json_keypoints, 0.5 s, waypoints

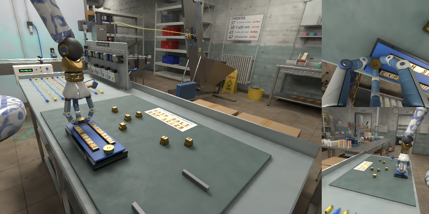R 381 -81 59, 0 0 -100, -7 -100 0, 23, tips 0 -19 146, 16 11 146, -17 10 146. Base. Camera 223 -724 346, 61 71 -35, 76 -64 4
{"arm": {"points": [381.8, -80.5, 178.9, 382.9, -59.3, 58.8, 379.9, -102.4, 59.0], "thumb": [0.0, -19.5, 146.3], "index": [16.1, 10.7, 146.4], "middle": [-17.2, 10.1, 146.1]}, "base": [0.0, 0.0, 0.000]}

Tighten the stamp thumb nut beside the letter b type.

{"arm": {"points": [381.0, -80.4, 179.6, 394.8, -75.8, 59.6, 368.1, -85.4, 59.6], "thumb": [0.0, -9.3, 142.3], "index": [2.6, 2.2, 139.3], "middle": [-4.2, 1.9, 139.0]}, "base": [0.1, -0.1, 0.000]}
